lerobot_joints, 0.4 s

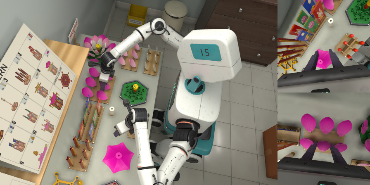R joints 118 5 -124 74 -57 68 -130, 535 -23 49, 9 1 -100, 9 -100 0, 58. L joints 134 69 -104 134 -73 93 25, 346 260 147, 24 0 -97, -63 -76 -16, 46. Torso joints 211. Base. Camera 286 651 1265, 3 -49 -87, -96 -27 12
{"right_j1.pos": 117.5, "right_j2.pos": 4.6, "right_j3.pos": -124.0, "right_j4.pos": 73.5, "right_j5.pos": -57.0, "right_j6.pos": 68.5, "right_j7.pos": -129.6, "right_grip.pos": 46, "left_j1.pos": 134.0, "left_j2.pos": 68.6, "left_j3.pos": -103.9, "left_j4.pos": 134.3, "left_j5.pos": -72.6, "left_j6.pos": 92.7, "left_j7.pos": 24.5, "left_grip.pos": 36, "t1.pos": 211.4, "forward.pos": 0.0, "left.pos": 0.0, "turn_left.pos": 0.0}

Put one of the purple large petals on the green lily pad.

{"right_j1.pos": 121.0, "right_j2.pos": 4.9, "right_j3.pos": -120.7, "right_j4.pos": 70.2, "right_j5.pos": -54.8, "right_j6.pos": 75.0, "right_j7.pos": -131.4, "right_grip.pos": 38, "left_j1.pos": 134.0, "left_j2.pos": 68.6, "left_j3.pos": -103.9, "left_j4.pos": 134.3, "left_j5.pos": -72.6, "left_j6.pos": 92.7, "left_j7.pos": 24.5, "left_grip.pos": 36, "t1.pos": 211.4, "forward.pos": -0.1, "left.pos": 0.0, "turn_left.pos": 0.0}
